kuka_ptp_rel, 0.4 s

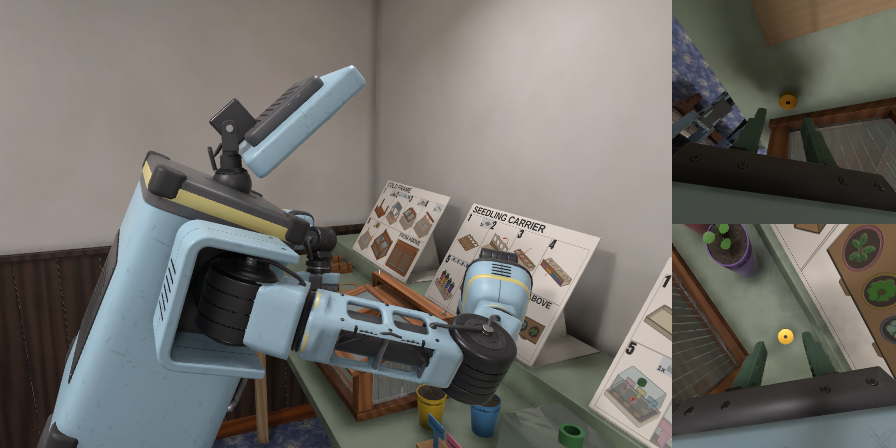R joints 96 26 -68 79 -103 83 -20, 604 -108 90, 10 28 -95, 93 -37 0, 48. L joints 101 65 -89 128 -88 76 121, 351 228 59, -15 -24 -96, 86 -52 0, 46. Torso joints 423. Base. Camera -56 -852 580, 38 90 -22, 92 -39 0

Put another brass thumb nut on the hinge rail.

R: PTP_REL {A1 -1.99, A2 -0.10, A3 -0.86, A4 -0.86, A5 -1.19, A6 -2.32, A7 -0.89}
